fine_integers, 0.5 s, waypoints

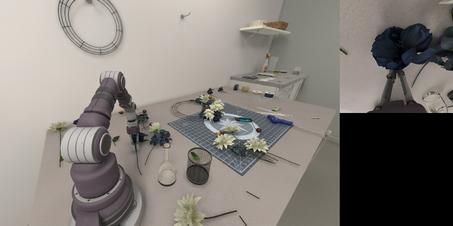R 131 241 18, -3 -18 -98, 99 -16 0, 2. Camera 43 -259 419, 42 80 -43, 88 -47 0
13123,24055,1758,23023,19497,-2082,189

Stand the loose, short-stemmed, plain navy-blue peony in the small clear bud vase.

15382,22678,14199,25700,18587,5311,0
